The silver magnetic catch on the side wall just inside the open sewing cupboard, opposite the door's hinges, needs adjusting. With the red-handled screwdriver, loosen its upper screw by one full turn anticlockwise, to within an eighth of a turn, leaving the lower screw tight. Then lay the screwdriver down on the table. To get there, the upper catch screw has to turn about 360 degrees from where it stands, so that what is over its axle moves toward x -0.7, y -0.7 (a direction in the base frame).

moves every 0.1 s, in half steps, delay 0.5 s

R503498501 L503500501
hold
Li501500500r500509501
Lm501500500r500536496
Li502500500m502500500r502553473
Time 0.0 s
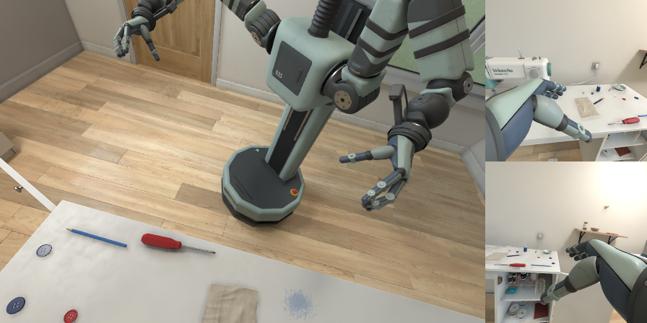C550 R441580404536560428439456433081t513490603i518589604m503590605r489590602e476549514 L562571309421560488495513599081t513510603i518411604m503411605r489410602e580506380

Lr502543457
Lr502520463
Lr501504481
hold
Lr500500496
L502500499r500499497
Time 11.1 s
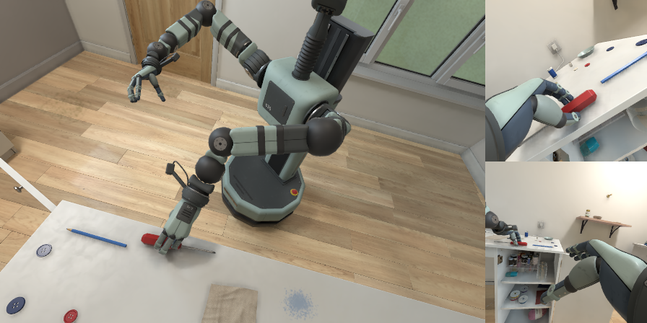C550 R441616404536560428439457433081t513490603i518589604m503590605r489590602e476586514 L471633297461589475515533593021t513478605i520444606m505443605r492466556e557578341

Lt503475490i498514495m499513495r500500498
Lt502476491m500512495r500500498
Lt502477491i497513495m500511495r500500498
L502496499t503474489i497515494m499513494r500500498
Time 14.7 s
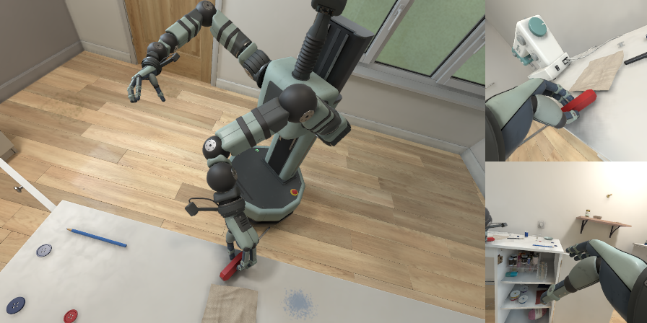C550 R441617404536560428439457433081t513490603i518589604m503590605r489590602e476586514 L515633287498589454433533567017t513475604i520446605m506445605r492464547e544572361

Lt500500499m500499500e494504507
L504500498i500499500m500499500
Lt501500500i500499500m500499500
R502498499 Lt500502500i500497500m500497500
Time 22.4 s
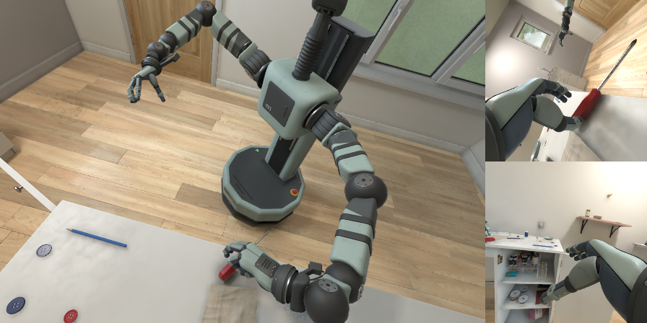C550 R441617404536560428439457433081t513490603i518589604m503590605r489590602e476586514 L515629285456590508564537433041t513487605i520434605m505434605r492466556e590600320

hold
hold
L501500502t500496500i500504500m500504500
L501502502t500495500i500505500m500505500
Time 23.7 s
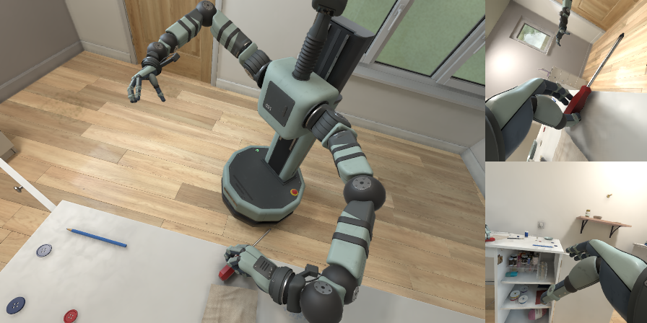C550 R441617404536560428439457433081t513490603i518589604m503590605r489590602e476586514 L515633285456589509563538432024t512479605i520443605m505443605r492466556e590601320

Lt504467484i497517493m499516492r500500497
Lt504469485
Lt504469485i498518493m499517492r500500498
Lt504472488i499517494m500515493r500500498
L501494502t503478492i499513496m501512495r500500498
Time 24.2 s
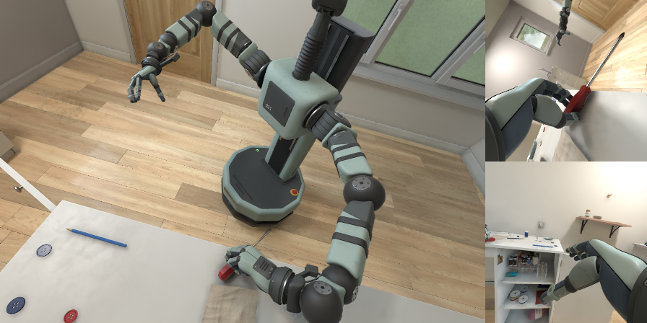C550 R441617404536560428439457433081t513490603i518589604m503590605r489590602e476586514 L515633285456589509563538432019t512477604i520445605m505446605r492466555e590601320

L501488502r500500498
L502476504r500500498
L502464505r500500498
L503452507
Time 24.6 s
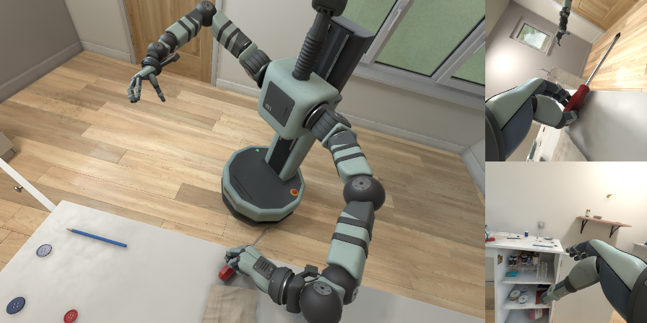C550 R441617404536560428439457433081t513490603i518589604m503590605r489590602e476586514 L515633285456589509563538432017t512475604i520446605m504446605r492466552e590601320

L502444510r500499498
L503440512t503474489i498514495m499513494
L503444512t504471487i497515494m499515493
L502456510t504468485i497517493m499516492r500499499
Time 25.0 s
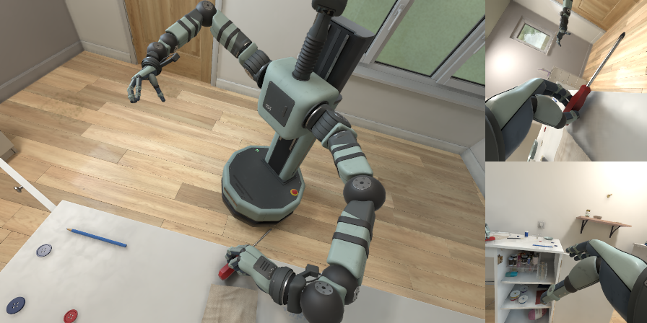C550 R441617404536560428439457433081t513490603i518589604m503590605r489590602e476586514 L515630285456589509563538432017t512476604i520446605m506446605r492466550e590599320

L502472508
L502486505
hold
L501498502
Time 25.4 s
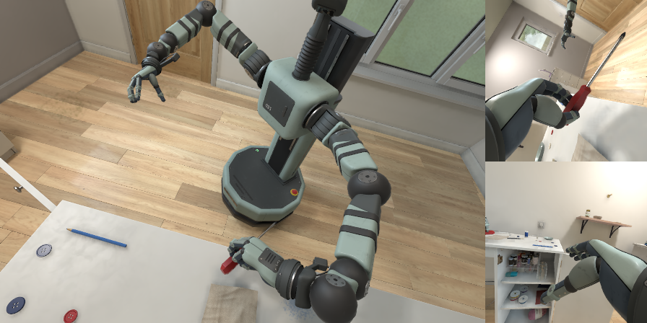C550 R441617404536560428439457433081t513490603i518589604m503590605r489590602e476586514 L515619286456590509563537432017t512476604i521446605m506446605r492465548e591594321

hold
hold
L500498504504498498500
L498496505508496498500
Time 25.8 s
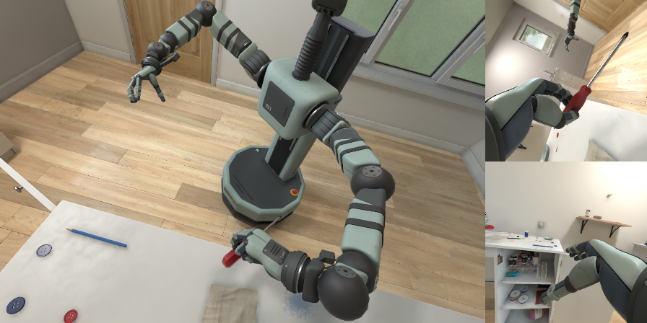C550 R441617404536560428439457433081t513490603i518589604m503590605r489590602e476586514 L515614287456590509563537432017t512476604i521447605m507446605r492464547e591593321

L493492510515492495500
L490490511523486494500
L487488515529482491500t506468485i497516494m497517492
L487488515531482490500
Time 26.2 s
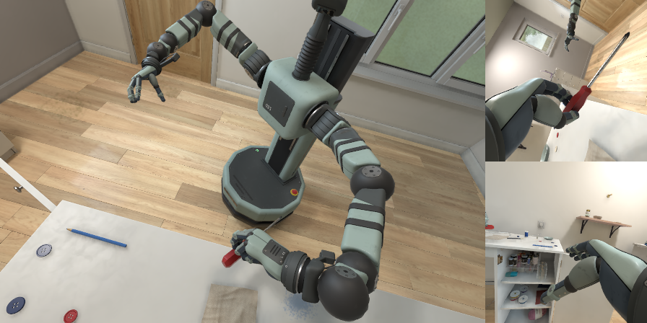C550 R441617404536560428439457433081t513490603i518589604m503590605r489590602e476586514 L515614287456590509563537432017t512476604i521447605m507446605r492464547e591593321

L485486516533482489500
L484486514534480489500
L484486514534480489500m501515493
L483486516533482489500
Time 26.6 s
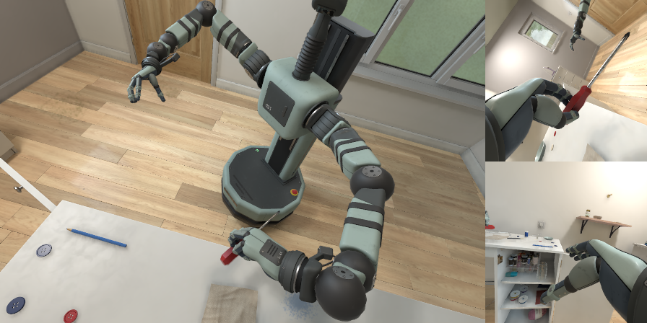C550 R441617404536560428439457433081t513490603i518589604m503590605r489590602e476586514 L513613289459590518570543443017t512476604i521447605m507446605r492464547e591593321

L483484516534484489500
L482484515534482487500
L482486513534482487500
L482484513534484487500t503474489i498513495m499512494
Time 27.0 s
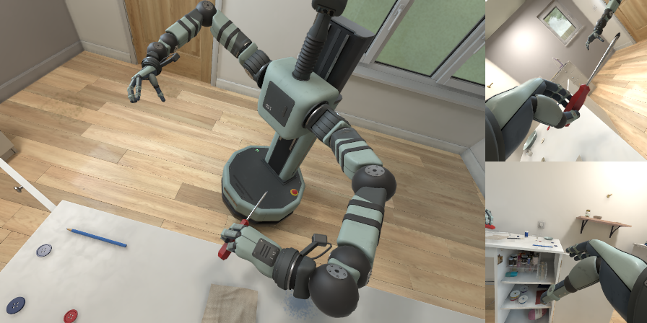C550 R441617404536560428439457433081t513490603i518589604m503590605r489590602e476586514 L510611292463587534580548464017t513476604i520446605m503447605r492464547e592592322

L483484512534484487500t502477491i498512496m499511495
L482486513533482485500
L482486513533482485500
L482484513532484488500
